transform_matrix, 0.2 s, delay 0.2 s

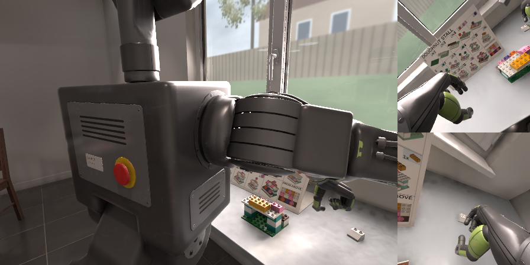R 440 -304 846, 0 2 -100, 64 -76 -2, 14, tips 18 26 107, 18 68 108, 6 43 74, -10 41 66, -21 39 60. L 405 104 947, 0 0 -100, -94 34 0, 40, tips 15 -19 125, 24 -74 126, 6 -74 125, -10 -40 66, -21 -39 59. Base. Camera -236 -300 1234, 80 56 -22, 56 -82 -3
right matrix: 0.765 0.644 -0.005 0.440 0.644 -0.765 0.018 -0.304 0.008 -0.017 -1.000 0.846; gripper: 0.014; thumb: 0.018 0.026 0.107; index: 0.018 0.068 0.108; middle: 0.006 0.043 0.074; ring: -0.010 0.041 0.066; little: -0.021 0.039 0.060
left matrix: -0.343 -0.939 -0.004 0.405 -0.939 0.343 0.002 0.104 0.000 0.004 -1.000 0.947; gripper: 0.040; thumb: 0.015 -0.019 0.125; index: 0.024 -0.074 0.126; middle: 0.006 -0.074 0.125; ring: -0.010 -0.040 0.066; little: -0.021 -0.039 0.059
base: 0.000 0.000 0.000

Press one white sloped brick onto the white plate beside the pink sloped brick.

right matrix: 0.925 0.379 0.004 0.450 0.379 -0.925 0.014 -0.324 0.009 -0.011 -1.000 0.840
left matrix: -0.343 -0.939 -0.004 0.405 -0.939 0.343 0.001 0.104 0.001 0.004 -1.000 0.947
